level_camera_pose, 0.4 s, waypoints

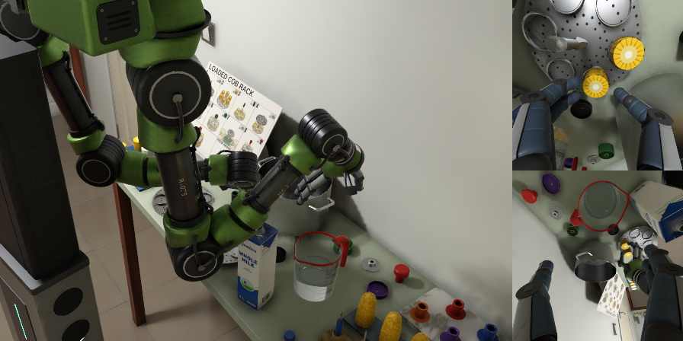R 192 735 981, -9 94 34, -96 1 -28, 126, tips 0 -75 145, 12 74 147, -12 74 147. L 10 968 1140, 0 100 0, 29 0 96, 47, tips 0 32 145, 12 -32 146, -12 -32 147. Base. Camera 1902, 2 57 82, 100 -3 0
R548684495491594534404501472126t500500500i500500500m500500500 L503742535500600500529500596047t500500500i500500500m500500500 B500500500

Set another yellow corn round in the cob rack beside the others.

Rt500499500 L496732553499600500528500596052t500502500i500498500m500498500
